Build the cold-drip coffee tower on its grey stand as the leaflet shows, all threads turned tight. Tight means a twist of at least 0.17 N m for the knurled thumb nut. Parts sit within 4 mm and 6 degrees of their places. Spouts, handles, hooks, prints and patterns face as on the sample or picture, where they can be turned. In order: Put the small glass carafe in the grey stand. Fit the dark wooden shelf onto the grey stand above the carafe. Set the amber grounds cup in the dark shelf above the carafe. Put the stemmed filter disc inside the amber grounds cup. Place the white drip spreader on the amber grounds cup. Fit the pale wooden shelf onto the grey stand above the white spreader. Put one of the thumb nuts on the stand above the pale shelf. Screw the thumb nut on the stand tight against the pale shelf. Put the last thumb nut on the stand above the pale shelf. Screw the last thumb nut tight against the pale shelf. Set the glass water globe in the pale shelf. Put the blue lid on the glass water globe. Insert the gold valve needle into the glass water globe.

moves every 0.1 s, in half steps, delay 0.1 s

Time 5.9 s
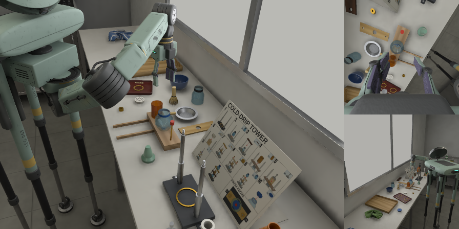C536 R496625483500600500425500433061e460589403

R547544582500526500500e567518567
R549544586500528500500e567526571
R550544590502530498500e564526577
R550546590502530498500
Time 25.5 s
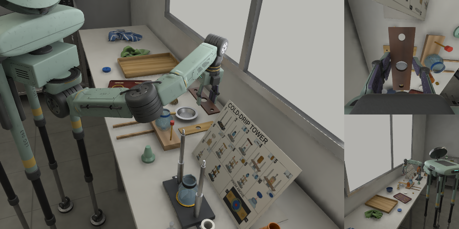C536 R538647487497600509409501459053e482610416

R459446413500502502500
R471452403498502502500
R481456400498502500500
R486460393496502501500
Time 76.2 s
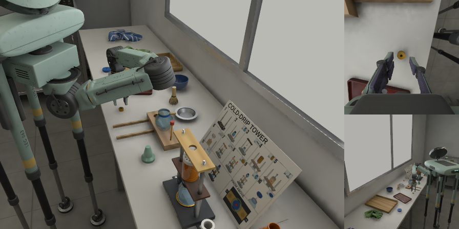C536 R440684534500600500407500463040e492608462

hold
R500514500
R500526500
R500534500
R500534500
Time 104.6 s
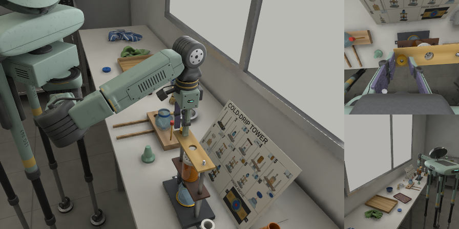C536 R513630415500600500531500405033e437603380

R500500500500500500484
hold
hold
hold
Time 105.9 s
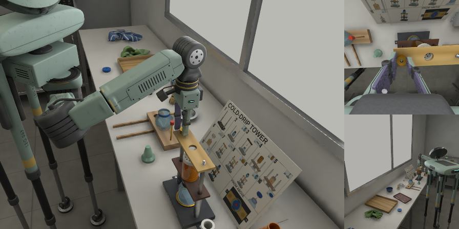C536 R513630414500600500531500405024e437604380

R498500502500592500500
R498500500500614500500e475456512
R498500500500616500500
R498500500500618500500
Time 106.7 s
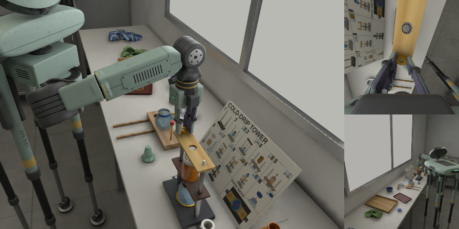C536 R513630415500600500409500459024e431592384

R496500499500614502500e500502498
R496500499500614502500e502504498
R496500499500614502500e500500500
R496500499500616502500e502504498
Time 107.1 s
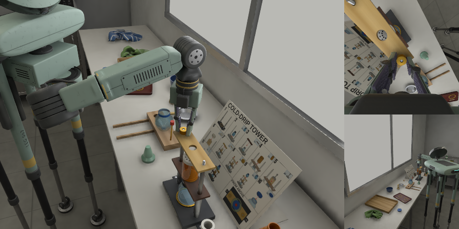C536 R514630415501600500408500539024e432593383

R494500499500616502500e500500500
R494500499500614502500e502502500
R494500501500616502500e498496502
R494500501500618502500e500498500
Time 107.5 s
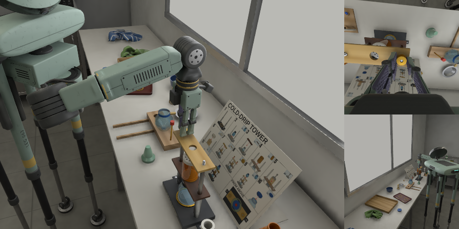C536 R514630415501600500467500594024e432593383

R494500501500614502500e502502500
R494500501502614502500e500500500
R494500501502614502500e502506498
R494500503502616502500e500502498
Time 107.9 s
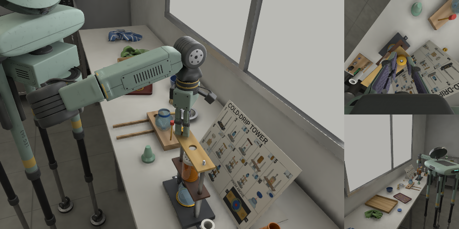C536 R514630414501600500547500588024e432592384

R494500503502614502500e502504498
R494500503502616502500e502506498
R496500503502616502500e500502500
R496500503502614500500e498498500
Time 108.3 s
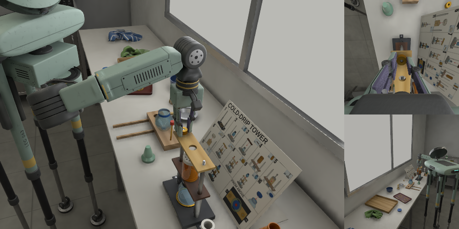C536 R514630414500600500597500524024e432593383

R496500503500614500500e496494503
R496500503500616500500
R498500502500608500510e494490503
R498500502500572500509
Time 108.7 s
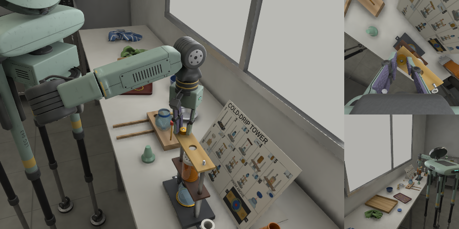C536 R513630414500600500584500445024e431591384

Re503508495
hold
R500500500502492500500
R500498500500454500500
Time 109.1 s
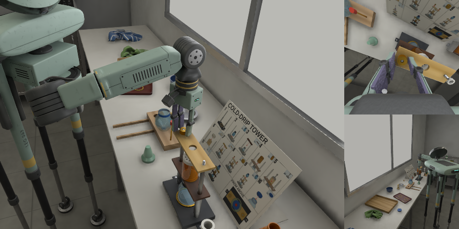C536 R513630415500600500571500429033e431591384

R500500500500412500500
R500500500500390500500
R500500502500382500500
R500500502500384500500e525540490
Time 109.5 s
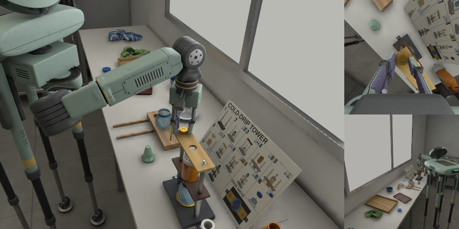C536 R513630415500600500599500484033e433597382

R500502500500386500500e514522496
R502502500500384500500e504506499
R500500500500386500500e498492502
R500500502500382500500e502500500
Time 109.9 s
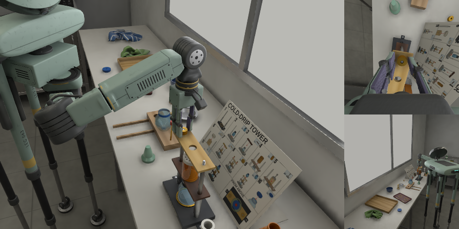C536 R513630415500600500578500562033e436601380

R500500500500386500500e498498500
R500500500500382500500e500502500
R498500500500386500500e498498500
R498500502500386500500e500504498
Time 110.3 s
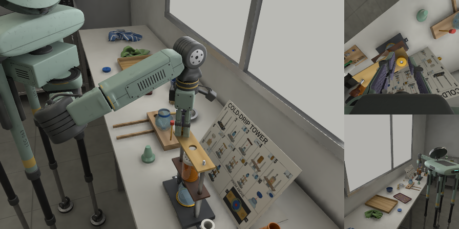C536 R513630415500600500507500600033e436601381

R500500500500384500500e498498500
R500500500500382500500e500504498
R500500498500386500500e496500499
R500500500500384500500e500504498
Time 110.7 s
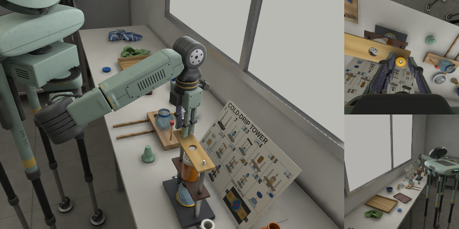C536 R513630415500600500431500573033e436601381

R500500498500384500500e498500500
R500500500500386500500e502502500
R500500500500386500500e498498500
R500500500500384500500e496494501
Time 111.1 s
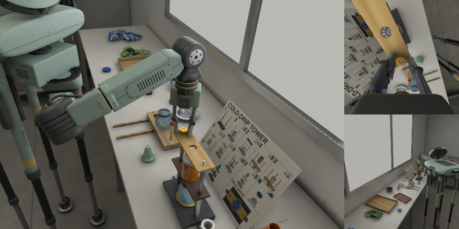C536 R513630415500600500401500488033e436602380

R500500498500384500500e498498500
R500500500500386500500e498498500
R500500500500384500500e502502500
R500500500500384500500e500498500
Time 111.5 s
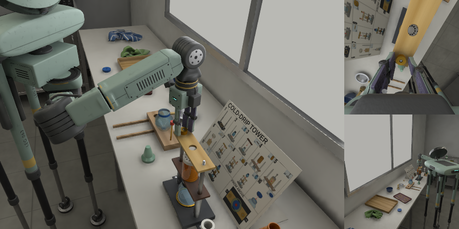C536 R513630415500600500434500425033e436601380

R500500500500384500500e502502500
R500500500500384500500
R502500500500392500500
R502500500500432500500
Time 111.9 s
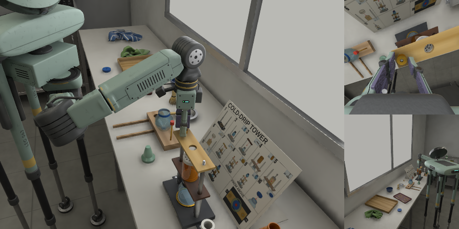C536 R513630415500600500519500402033e438605380

R500500500500472500500
hold
R500500500500500500484
hold
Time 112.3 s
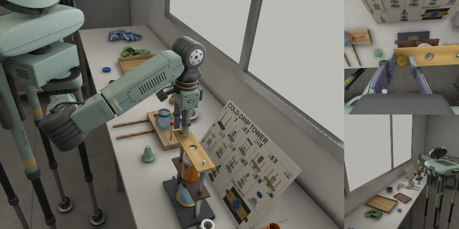C536 R513630415500600500531500405033e438606379

hold
hold
hold
hold
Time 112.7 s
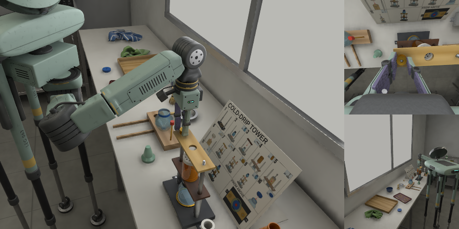C536 R513630414500600500531500405024e438606379

hold
R500500500500500500490
hold
hold
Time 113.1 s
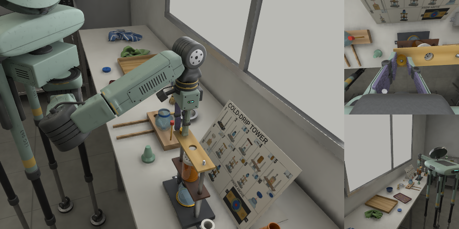C536 R513630414500600500531500405024e438606379

hold
hold
R498500502500546500500
R498500502500592500500e481464507
R498500500500616500500
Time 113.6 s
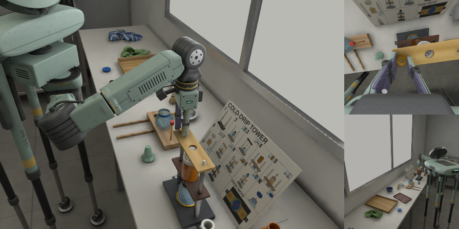C536 R513630415500600500511500401023e438605380

R498500500500616500500
R498500500500616502500
R498500500500616502500
R498500498500614500500e487478508
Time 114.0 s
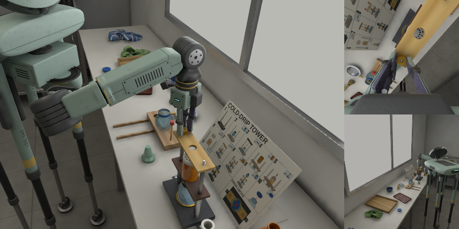C536 R513630415500600500434500425023e433597382

R498500498500616500500
R496500499500616500500e496494503
R496500499500616500500e498498500
R496500499500616502500e502504498
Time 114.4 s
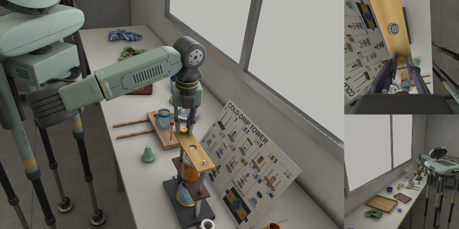C536 R513630415501600500400501498023e431592383

R496500499500618502500e502504498
R496500499500616502500e500500500
R494500499500618502500e502504498
R494500499500618502500e500502500
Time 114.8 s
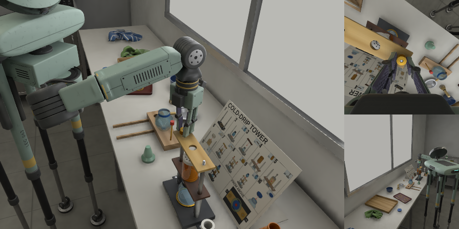C536 R514630415501600500431501572023e432593383

R494500501500616502500e502502500
R494500501500616502500e498494502
R494500501500616502500e500496502
R494500501502614502500e502502500
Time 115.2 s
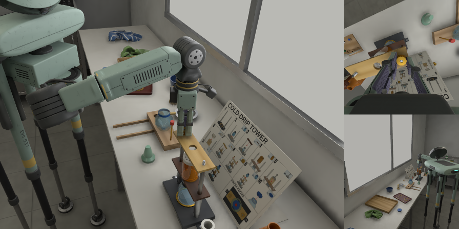C536 R514630415501600499518500598023e431592383

R494500501502616502500e500500500
R494500501502616502500e504506497
R494500501502616502500e502502500
R496500503502614502500e502504498
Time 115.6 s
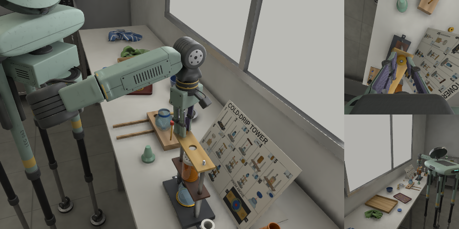C536 R514630414501600499578500562023e432593383

R496500503502618502500e502506498
R496500503502616502500e500500500
R496500503502616502500e498500500
R496500503500616500500e496494501
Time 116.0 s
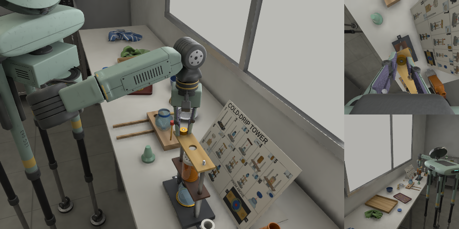C536 R513630414500600500599500484023e432593383

R496500503500610500510
R496500503500570500500
R498498500500530500500
R500500498
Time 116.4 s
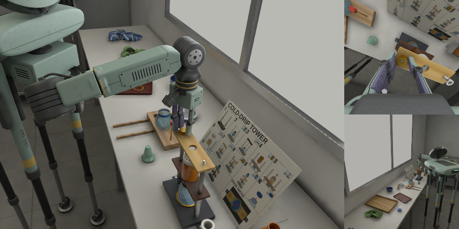C536 R513630415500600499571499430033e430590385

R500500498500492502500
R500500500500452502500
R502500500500412500500
R502502500502388500500e521550481
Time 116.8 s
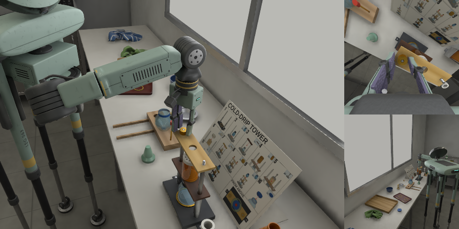C536 R513630415500600500584500446033e431591384

R500500500500384500500
R500500502500384500500
R500500502500384500500e513522494
R500500500500384500500e508512497
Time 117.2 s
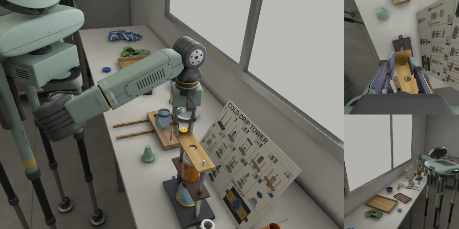C536 R513630415500600500597500525033e435600381

R500500500500386500500e500500500
R498500502500384500500e500502500
R498500500500386500500e500500500
R500500500500384500500e500502498
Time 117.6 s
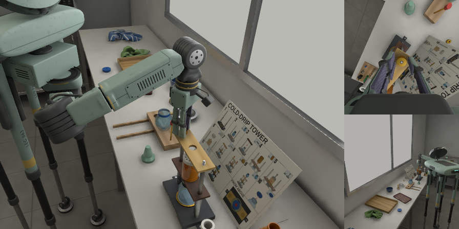C536 R513630415500600500546500589033e436601381

R500500500500386500500e498498500
R500500500500386500500e500502500
R500500500500386500500e498500500
R500500500500384500500e500502498
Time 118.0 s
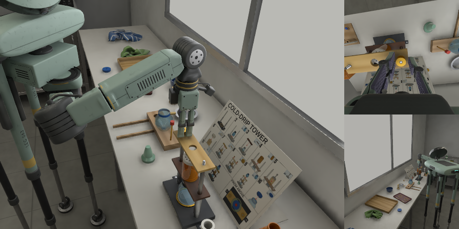C536 R513630415500600500466500594033e436601381

R498500500500386500500e498500498
R498500500500384500500e500504498
R500500498500386500500e498500500
R500500500500382500500e500502500
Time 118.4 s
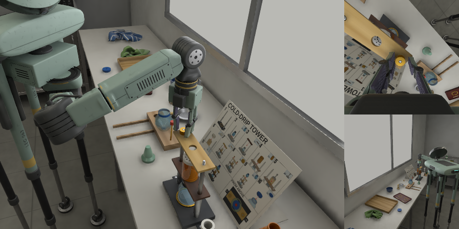C536 R513630415500600500408500540033e436602380

R500500500500382500500e500498500
R500500500500386500500e502502500
R500500498500384500500e496492503
R500500498500386500500e500500500
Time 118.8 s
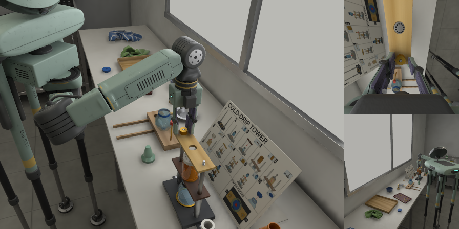C536 R513630415500600500409500459033e436602380

R500500498500382500500e498494500
R502500500500384500500
R502500500500384500500e508516497
R502502500500386500500e504502501
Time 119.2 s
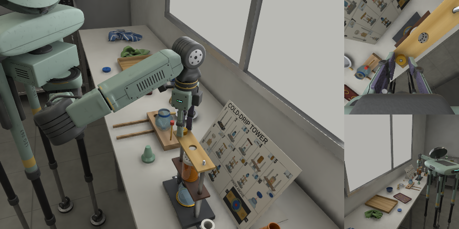C536 R513630415500600500470500405033e436602380

R500500500500394500500
R498498500500430500500
R500500500500472500500
hold
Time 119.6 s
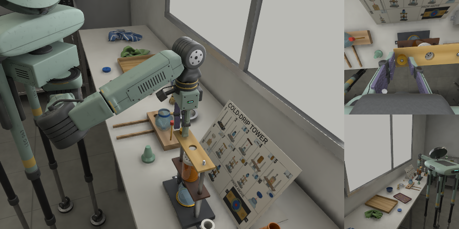C536 R513630415500600500530500405033e437604380

R500500500500500500484
hold
hold
hold
